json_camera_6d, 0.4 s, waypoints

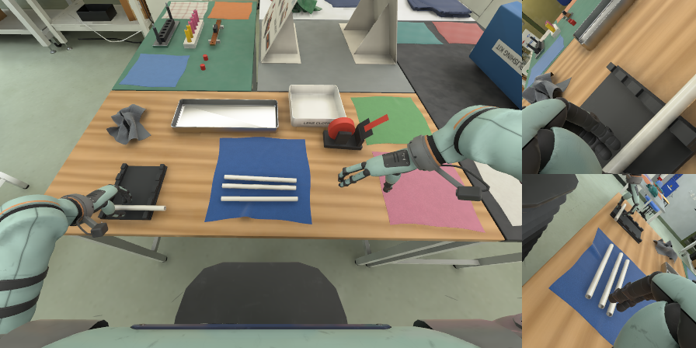R 237 26 446, 0 51 86, -98 -15 9, 81, tips 13 -10 103, 18 89 104, 3 90 105. L -373 89 531, 0 52 86, -1 86 -52, 24, tips 13 -21 105, 17 -58 105, 3 -58 105. Base. Head 0 52. Camera 1348, 0 -51 -86
{"right": {"position": [0.237, 0.026, 0.446], "rotation": [-0.174, 0.845, -0.506, -0.985, -0.149, 0.090], "gripper": 0.081, "thumb": [0.013, -0.010, 0.103], "index": [0.018, 0.089, 0.104], "middle": [0.003, 0.090, 0.105]}, "left": {"position": [-0.373, 0.089, 0.531], "rotation": [1.000, 0.010, -0.007, -0.012, 0.856, -0.518], "gripper": 0.024, "thumb": [0.013, -0.021, 0.105], "index": [0.017, -0.058, 0.105], "middle": [0.003, -0.058, 0.105]}, "base": [0.000, 0.000, 0.000], "head": [-0.001, 0.900]}

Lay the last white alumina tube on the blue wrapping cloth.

{"right": {"position": [0.237, 0.027, 0.446], "rotation": [-0.174, 0.845, -0.506, -0.985, -0.149, 0.090], "gripper": 0.081, "thumb": [0.013, -0.010, 0.103], "index": [0.018, 0.089, 0.104], "middle": [0.003, 0.090, 0.105]}, "left": {"position": [-0.372, 0.090, 0.532], "rotation": [1.000, 0.022, -0.005, -0.022, 0.853, -0.521], "gripper": 0.011, "thumb": [0.013, -0.029, 0.105], "index": [0.017, -0.051, 0.105], "middle": [0.003, -0.051, 0.105]}, "base": [0.001, 0.001, -0.001], "head": [0.000, 0.899]}
